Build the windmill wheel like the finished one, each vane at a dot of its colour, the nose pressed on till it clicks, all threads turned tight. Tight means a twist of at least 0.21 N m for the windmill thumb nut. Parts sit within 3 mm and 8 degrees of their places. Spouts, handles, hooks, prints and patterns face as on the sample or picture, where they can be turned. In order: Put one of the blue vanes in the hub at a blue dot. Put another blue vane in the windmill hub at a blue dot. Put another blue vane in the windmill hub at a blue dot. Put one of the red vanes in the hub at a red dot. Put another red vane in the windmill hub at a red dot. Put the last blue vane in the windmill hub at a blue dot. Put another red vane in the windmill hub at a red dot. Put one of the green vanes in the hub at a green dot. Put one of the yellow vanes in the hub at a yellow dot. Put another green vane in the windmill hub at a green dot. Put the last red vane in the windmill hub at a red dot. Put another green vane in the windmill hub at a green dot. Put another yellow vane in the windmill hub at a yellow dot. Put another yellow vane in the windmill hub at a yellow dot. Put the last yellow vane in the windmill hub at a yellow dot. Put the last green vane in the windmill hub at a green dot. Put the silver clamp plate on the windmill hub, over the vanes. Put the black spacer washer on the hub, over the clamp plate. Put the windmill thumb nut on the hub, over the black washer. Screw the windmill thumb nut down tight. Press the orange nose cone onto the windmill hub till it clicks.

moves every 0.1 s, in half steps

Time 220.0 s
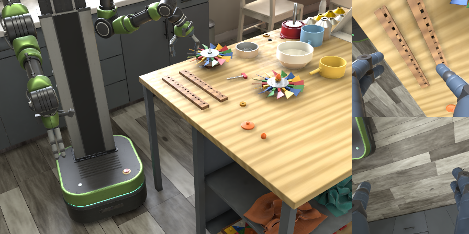C534 R381720537500600500536500407126t500425646i512574647m488574647e352633593 L496706679498600501600502497084t500551645i512450647m488450647e407679713

L432502382498530498500
L432500382498530498500
L431500384500530498500
L433500387500530500500
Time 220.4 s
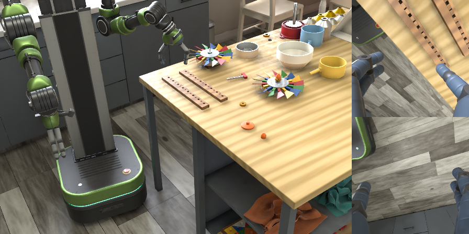C534 R381720537500600500536500407126t500425646i512574647m488574647e352633593 L485706659500600502598500478084t500551645i512450647m488450647e408679718

L441500398500528500500
L450500414498524500500
L466502441498516500500
L478500466
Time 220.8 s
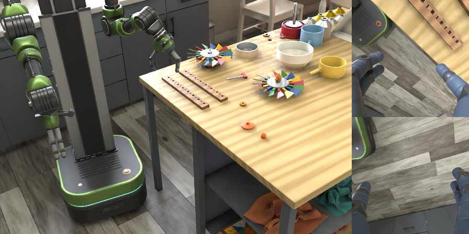C534 R381720537500600500536500407126t500425646i512574647m488574647e352633593 L477706644501600502594500466084t500551645i512450647m488450647e414680717

L490500486
hold
hold
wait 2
L498498502500502500500
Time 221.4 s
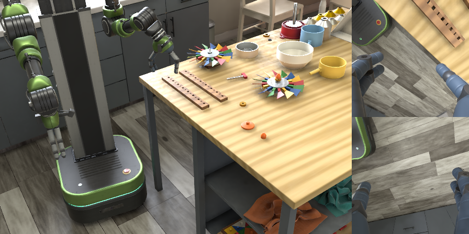C534 R381720537500600500536500407126t500425646i512574647m488574647e352633593 L476706643500600501594500465084t500551645i512450647m488450647e414680716

L500500502
hold
hold
hold
B499500500
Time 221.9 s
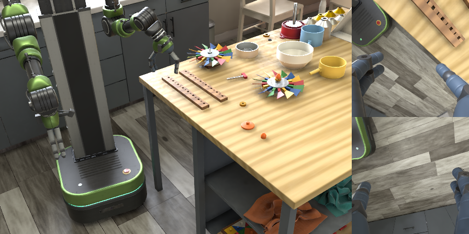C534 R381720537500600500536500407126t500425646i512574647m488574647e352633593 L476706643500600502594500465084t500551645i512450647m488450647e414680716

B493498500
B480495500
B466491499
B454488499
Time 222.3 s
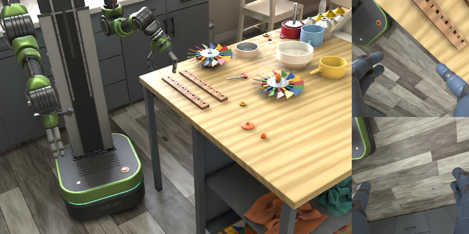C534 R377721542499600501536501407126t500425646i512574647m488574647e348633600 L473707648500600502593501465084t500551645i512450647m488450647e409680723

B446486499
L493496505 B441485499
B441485499
B445486499
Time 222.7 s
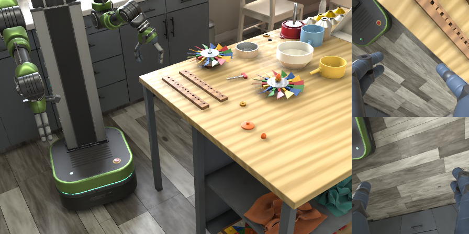C534 R360719564500600500536500407126t500425646i512574647m488574647e333633620 L456706670501600501593500464084t500551645i512450647m488450647e395680743

B452487499
B463490499
B475494500
B489498500
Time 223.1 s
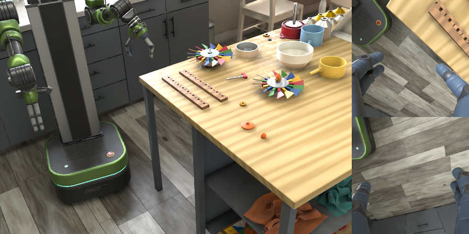C534 R350719579500600500535500406126t500425646i512574647m488574647e323632634 L446706684501600501593500464084t500551645i512450647m488450647e385680756

B497503500
B498512500
B495522500
B491531500
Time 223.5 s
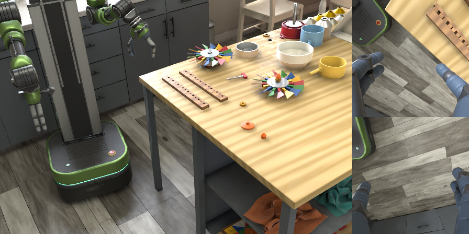C534 R353721580500600501535501406126t500425646i512574647m488574647e326632637 L450706685501600502593500464084t500551645i512450647m488450647e389680760

B488539500
B485547499
B484553499
B483558499
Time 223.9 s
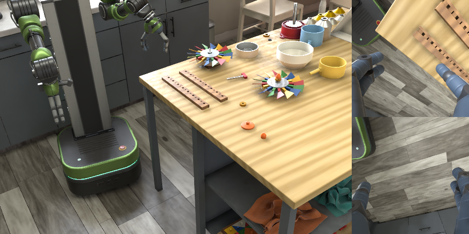C534 R369720593500600500535500406126t500425646i512574647m488574647e342633650 L466706699501600501593500464084t500551645i512450647m488450647e404680772

B483562500
B482565499
B481567499
B481567499
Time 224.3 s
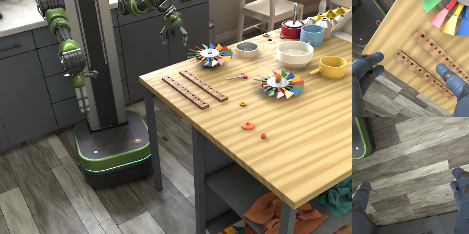C534 R392720610500600500535500406126t500425646i512574647m488574647e365633667 L489706715501600502593500464084t500551645i512450647m488450647e428680789

B481566500
B482564500
B483560500
B484554499
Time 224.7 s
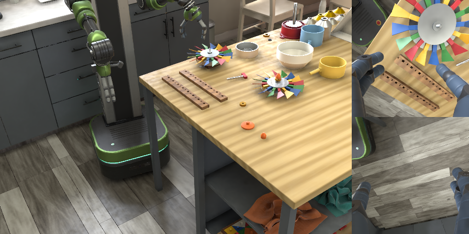C534 R416720627500600500535500406126t500425646i512574647m488574647e388633684 L512706732500600501593500464084t500551645i512450647m488450647e451680806

B486548499
B488541500
B491534500
B493525500
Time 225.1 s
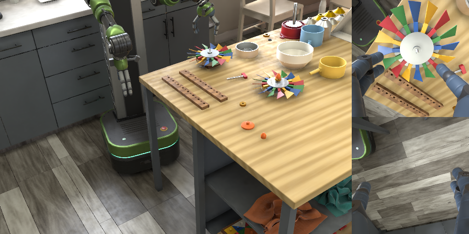C534 R431720639500600500535500406126t500425646i512574647m488574647e403633695 L527706744500600501593500463084t500551645i512450647m488450647e466680817

B496515500
L496498499 B498506500
hold
hold
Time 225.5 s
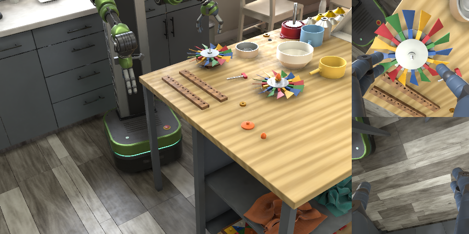C534 R434720641500600500535500406126t500425646i512574647m488574647e406633697 L531706746500600502593500463084t500551645i512450647m488450647e470680819

hold
hold
hold
L505500507500498500500t500491496i500508497m500508498
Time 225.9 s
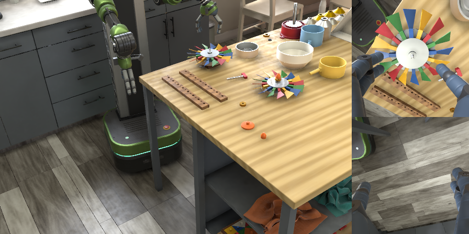C534 R433720641500600500535500406126t500425646i512574647m488574647e406633698 L530706746501600502593500463084t500551645i512450647m488450647e469680819

L510498510500496500500t500487491i500512492m500511493
L531498522500488500500t500486487i500513489m500512490
L553498536500480500500t500487488i500513487m500513486
L578498554500470500500t500489492i500511491m500511490
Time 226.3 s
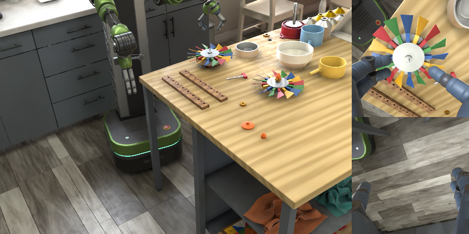C534 R433720641500600500535500406126t500425646i512574647m488574647e406633698 L535706749500600502595500469052t500534633i512466635m488465637e469680818

L596498566498464500500t500491496i500510495m500510494
L605498573498462500500t500497498i500502498m500501498
L608500576500460498500t500487494i500510496m500510496
L610498576500460498500t500497499i500503499m500503499
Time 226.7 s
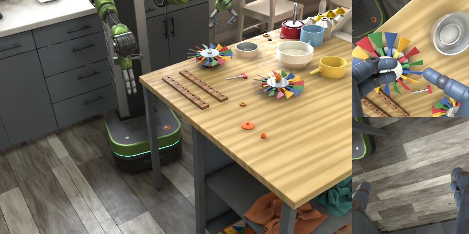C534 R434720641500600500535500406126t500425646i512574647m488574647e406633698 L553706761499600500600501491033t500524628i512475630m488474630e472681813

L610498576500458498500t500491496i500508498m500508497
L610498576500458498500t500505503i500498502m500499502
L610498576500458498500
L610498576500460498500
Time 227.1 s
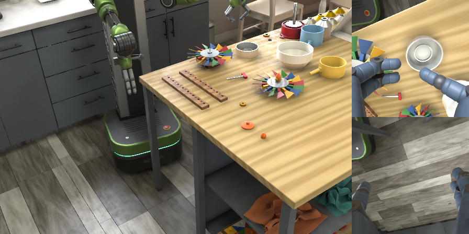C534 R434720641500600500535500406126t500425646i512574647m488574647e406633698 L572706774499600500599501516028t500523628i512478630m488477630e482680807

L608498578500460498500
L608502576502458498500
L608510576502458498500
L608534576500458498500
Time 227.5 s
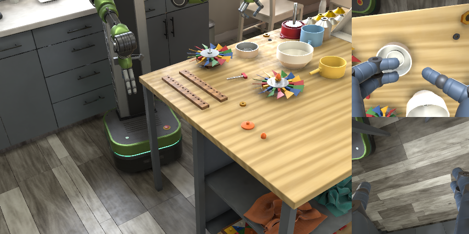C534 R434720641500600500535500406126t500425646i512574647m488574647e406633698 L591707787499600500592501540032t500525629i512476630m488476631e497678804

L608562576500460498500
L608586576500460498500
L607600574500460498500
L600606568500462498500
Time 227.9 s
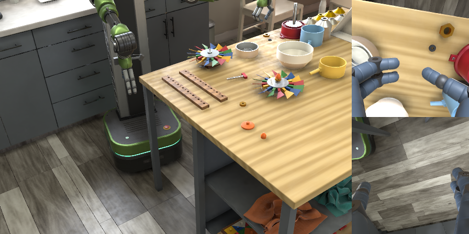C534 R434720641500600500535500406126t500425646i512574647m488574647e406633698 L611720800499600500579501561032t500525629i512476630m488476631e513673804

L589608560500466498500
L565606546500476498500
L541602530501484496500
L518580515501492496500
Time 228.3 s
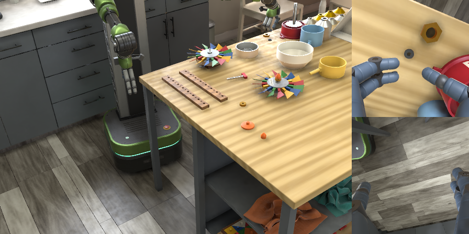C534 R434720641500600500535500406126t500425646i512574647m488574647e406633698 L624739809499600500568501574032t500525629i512476630m488476631e529664805

L505554505
L498526500
hold
hold
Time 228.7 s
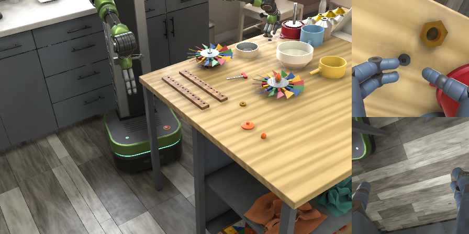C534 R434720641500600500535500406126t500425646i512574647m488574647e406633698 L625747810500600500567500575032t500525629i512476630m488476631e532661805

hold
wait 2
L496496501
L494494499
hold
